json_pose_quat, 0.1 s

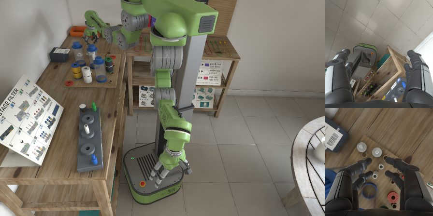R 254 -831 162, 10 -38 -92, -96 -26 0, 30, tips 19 -23 146, 18 23 147, -18 23 146, -18 -23 147. L 179 509 223, 0 0 -100, 98 20 0, 126, tips 18 74 147, 18 -74 147, -18 -74 147, -18 74 147. Base. Camera 431 861 965, -35 -65 -68, -91 41 8
{"right": {"position": [0.254, -0.831, 0.162], "rotation": [0.124, 0.778, -0.594, 0.160], "gripper": 0.030, "thumb": [0.019, -0.023, 0.146], "index": [0.018, 0.023, 0.147], "middle": [-0.018, 0.023, 0.146], "ring": [-0.018, -0.023, 0.147]}, "left": {"position": [0.179, 0.509, 0.223], "rotation": [0.001, 0.634, 0.773, -0.001], "gripper": 0.126, "thumb": [0.018, 0.074, 0.147], "index": [0.018, -0.074, 0.147], "middle": [-0.018, -0.074, 0.147], "ring": [-0.018, 0.074, 0.147]}, "base": [0.000, 0.000, 0.000]}

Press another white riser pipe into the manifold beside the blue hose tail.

{"right": {"position": [0.249, -0.842, 0.134], "rotation": [0.132, 0.772, -0.599, 0.168]}}
